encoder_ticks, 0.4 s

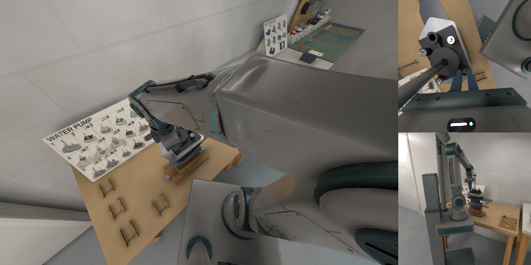R joints 0 -7 60 122 0 64 115, 222 287 313, 6 -9 -99, -83 -56 0, 12. Torso joints 464. Base. Head 9 55. Camera -5 161 740, 57 9 -82, 15 -99 0
2044,1969,2726,3439,2052,2777,3360,12,464,0,0,2048,2147,2672

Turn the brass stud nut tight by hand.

2019,1959,2702,3446,2053,2764,3240,27,464,0,0,2048,2148,2672
